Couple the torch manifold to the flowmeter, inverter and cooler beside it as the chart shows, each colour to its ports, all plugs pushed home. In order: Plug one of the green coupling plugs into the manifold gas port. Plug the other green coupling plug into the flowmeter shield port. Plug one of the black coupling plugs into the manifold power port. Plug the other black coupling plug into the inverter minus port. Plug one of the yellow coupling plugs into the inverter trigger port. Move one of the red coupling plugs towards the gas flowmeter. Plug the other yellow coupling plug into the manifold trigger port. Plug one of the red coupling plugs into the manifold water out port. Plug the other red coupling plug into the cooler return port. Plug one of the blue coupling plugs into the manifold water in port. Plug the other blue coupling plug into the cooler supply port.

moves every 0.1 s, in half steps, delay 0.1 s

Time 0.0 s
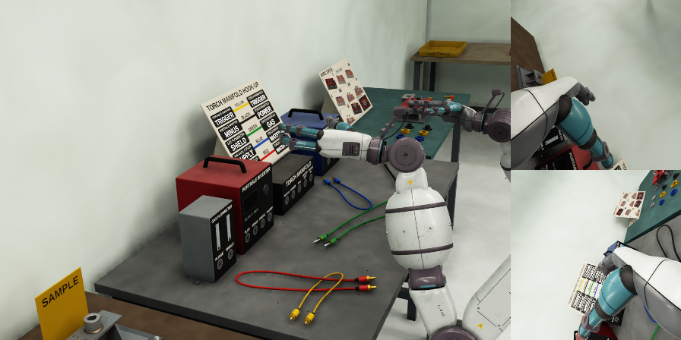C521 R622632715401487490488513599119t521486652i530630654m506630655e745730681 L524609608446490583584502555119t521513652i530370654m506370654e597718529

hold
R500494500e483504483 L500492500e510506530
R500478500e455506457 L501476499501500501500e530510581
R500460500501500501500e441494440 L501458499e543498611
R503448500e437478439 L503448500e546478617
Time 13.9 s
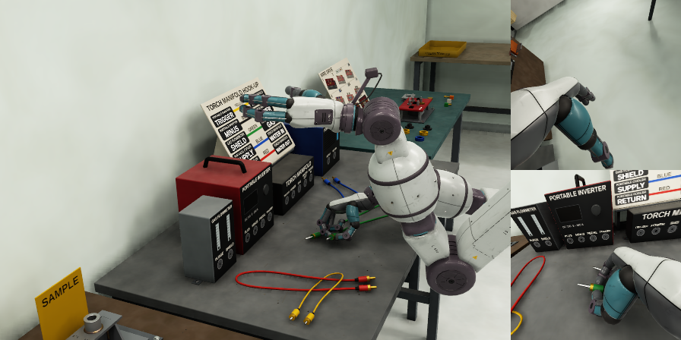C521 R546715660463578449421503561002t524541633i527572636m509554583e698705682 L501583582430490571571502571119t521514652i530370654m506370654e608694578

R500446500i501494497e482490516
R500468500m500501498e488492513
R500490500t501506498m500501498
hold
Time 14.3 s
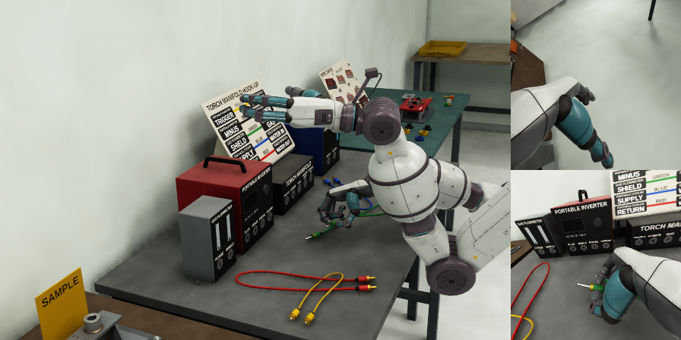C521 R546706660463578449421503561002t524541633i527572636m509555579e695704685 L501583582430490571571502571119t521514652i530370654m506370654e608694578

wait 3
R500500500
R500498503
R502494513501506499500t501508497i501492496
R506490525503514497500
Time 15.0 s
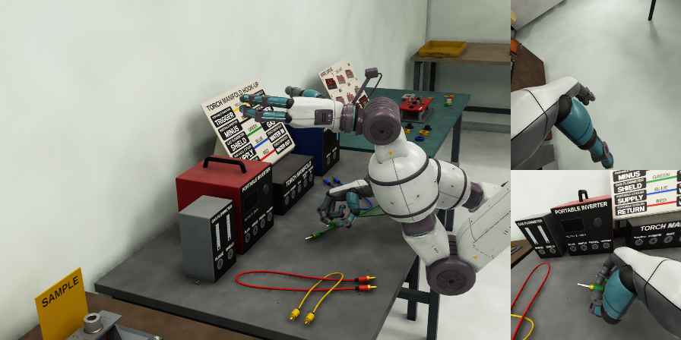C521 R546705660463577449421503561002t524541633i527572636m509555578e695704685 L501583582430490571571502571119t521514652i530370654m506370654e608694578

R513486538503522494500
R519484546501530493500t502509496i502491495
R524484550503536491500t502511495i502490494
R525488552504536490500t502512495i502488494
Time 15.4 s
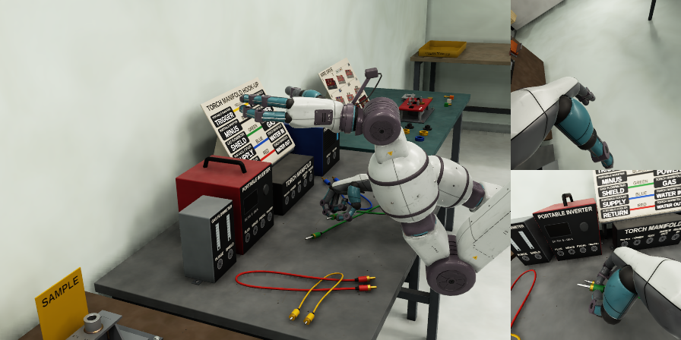C521 R549702670457580457434505575002t523541633i527571635m509555578e696705681 L501583582430490571571502571119t521514652i530370654m506370654e608694578

R525488555503536491500t502514494i503487493e496504487
R527490559501536490500t502515493i503485492
R528492560501536490500t502517492i503484491
R528494560501536490500
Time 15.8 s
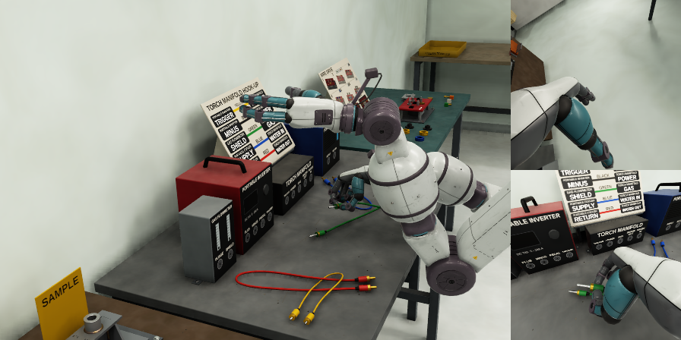C521 R555700682453583470457508590001t523542633i528571635m509555578e695706678 L501583582430490571571502571119t521514652i530370654m506370654e608694578

R527496559501536490500t503516492
R524498562501536490500e480498495
R521502562500538489500e476496499
R518504562500538489500
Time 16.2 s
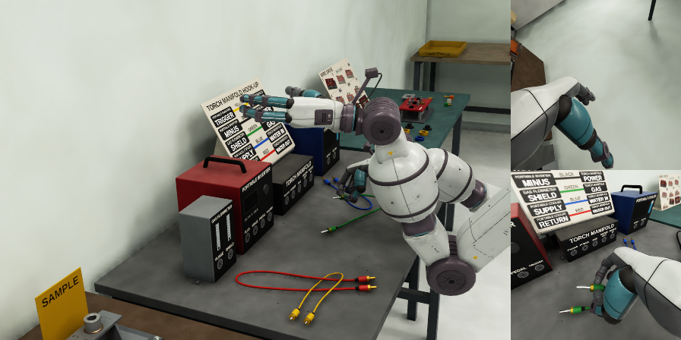C521 R560699694451585481480510597000t522542632i530571635m509555578e693707676 L501583582430490571571502571119t521514652i530370654m506370654e608694578

R514504561498536490500e470490508
R508506561497536489500e469484523
R504510562497536489500e465480530
R498514559496536490500e459482516
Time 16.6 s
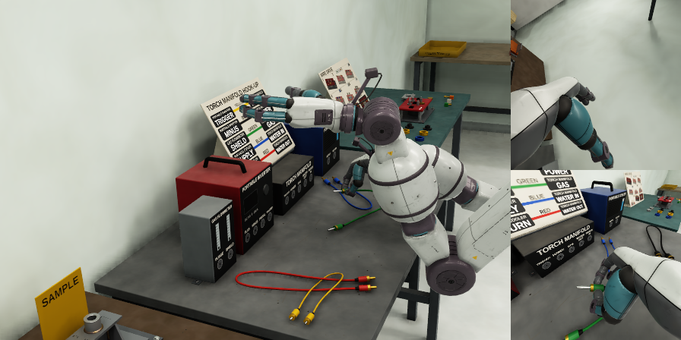C521 R563700708453588492508513599000t522542632i530571635m509555578e687705678 L501583582430490571571502571119t521514652i530370654m506370654e608694578

R488516558496536493500t505516493e451484502
R480514556496536493500
R471518553494536492500
R463520550496534493500
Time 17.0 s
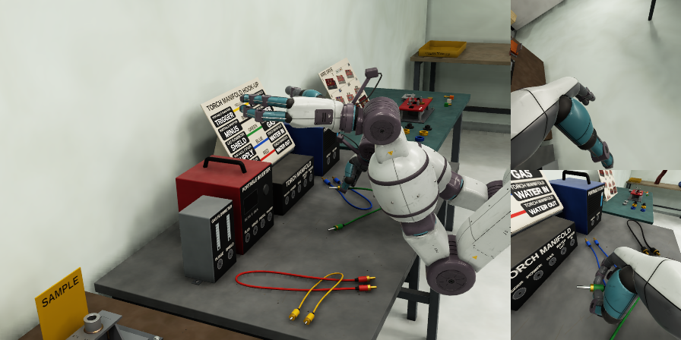C521 R561703721457590500535516592000t522542632i530571635m509555578e677701679 L501583582430490570571502571119t521514652i530370654m506370654e608694578

R453524549497528494500
R447524543497520497500e438466504
R453518535
R464514523
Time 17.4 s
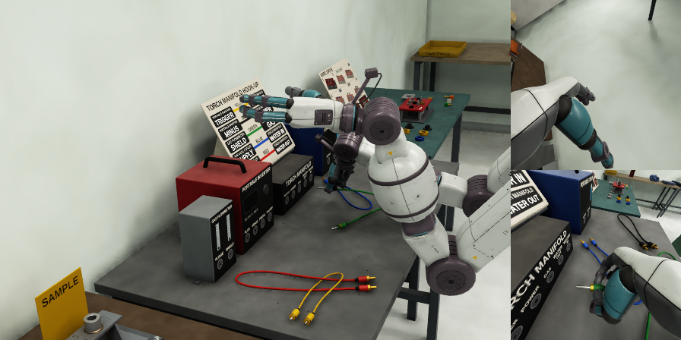C521 R552708732462592505554518583000t523542632i530571635m509555578e662694679 L501583582430490570571502571119t521514652i530370654m506370654e608694578

R482508510
R493502502
Rt505515494i500486492
R500500500t505510496i500489494m500501499
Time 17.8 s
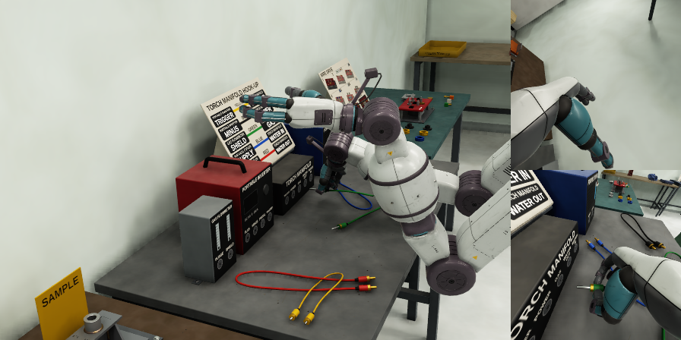C521 R547710735462592506554518582000t523542632i530571635m509555578e658692679 L501583582430490571571502571119t521514652i530370654m506370654e608694578

Rt505507498i500493497
hold
Rt503508497i501493496
Rm500500501
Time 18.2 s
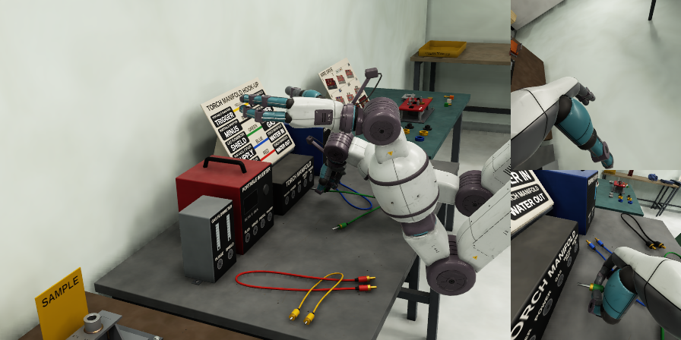C521 R547710735461592506554517582002t525541633i527571636m509556577e658692679 L501583582430490571571502571119t521514652i530370654m506370654e608694578

hold
hold
hold
hold
hold
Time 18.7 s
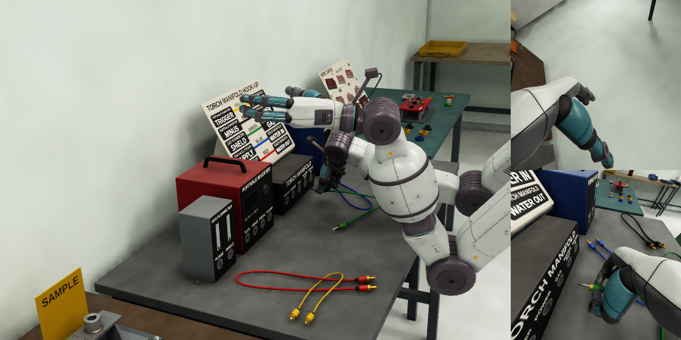C521 R547710735461592506554517582002t525541633i527572636m509556578e658692679 L501583582430490571571502571119t521514652i530370654m506370654e608694578

hold
hold
hold
R487504507501498501500
R473508516503496503500
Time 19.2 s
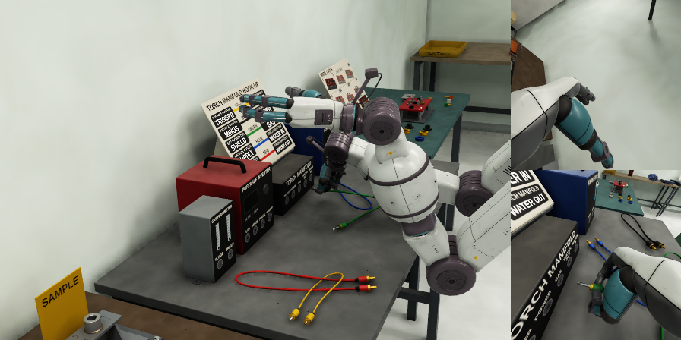C521 R547710735461592506554517582002t525541633i527572636m509556578e658692679 L501583582430490571571502571119t521514652i530370654m506370654e608694578

R469506518503494503500
R475502515t501510496i502491495
R486502509500498503500t501511495i502489494
Rt501510496
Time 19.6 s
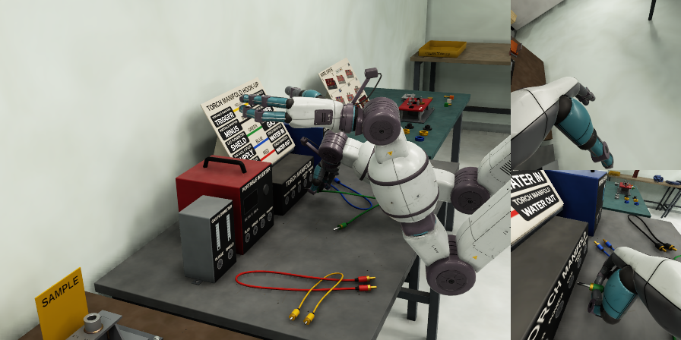C521 R541712738460591506551517584002t525541633i527572636m509556578e655689680 L501583582430490571571502571119t521514652i530370654m506370654e608694578

Rt501507497i501492496
hold
hold
hold
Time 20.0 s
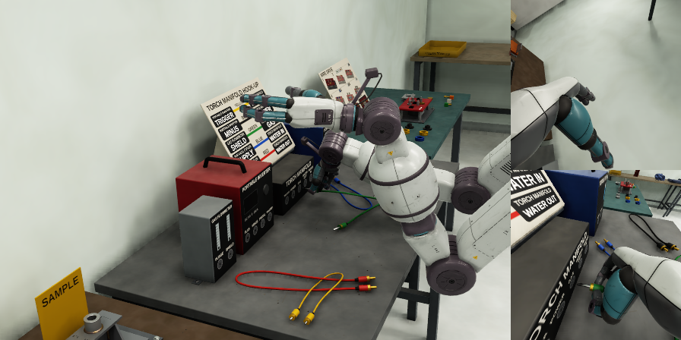C521 R541712738459591506551518584002t524541633i527571635m509556578e655689680 L501583582430490571571502571119t521514652i530370654m506370654e608694578

hold
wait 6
R493500504
R485500510
R483500512
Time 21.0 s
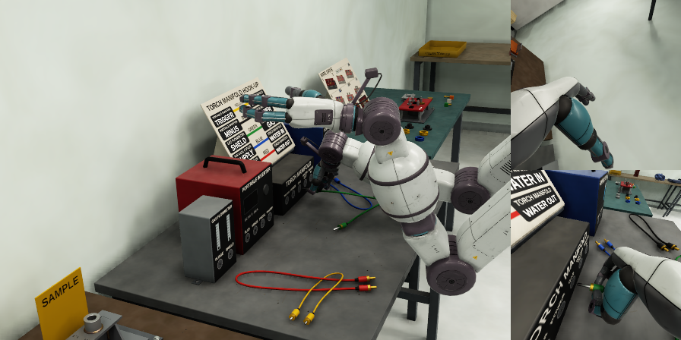C521 R540712739459591506551518584002t524541633i527571635m509556578e654688681 L501583582430490571571502571119t521514652i530370654m506370654e608694578

R486500509
hold
hold
hold
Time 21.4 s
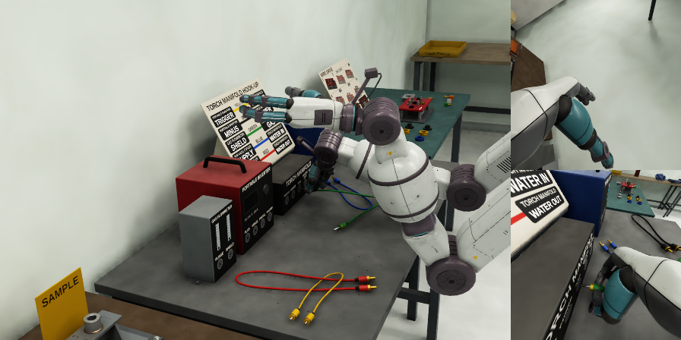C521 R537712741459591505551518584002t524541633i527571635m509556578e652687681 L500583582430490571571502571119t521514652i530370654m506370654e608694578

hold
hold
hold
hold
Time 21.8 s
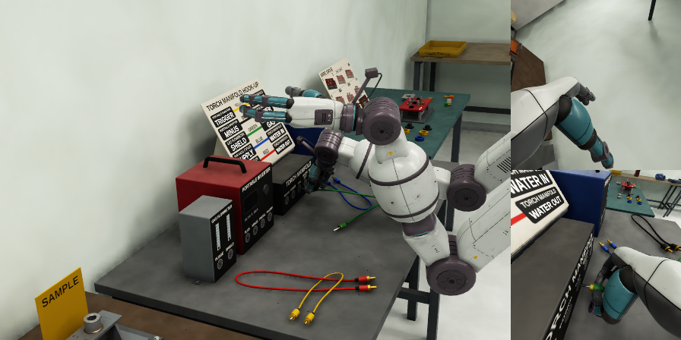C521 R537712741459591506551518584002t524541633i527571635m509556578e652687681 L501583582430490571571502571119t521514652i530370654m506370654e608694578

hold
hold
hold
hold
R494502500500502500500
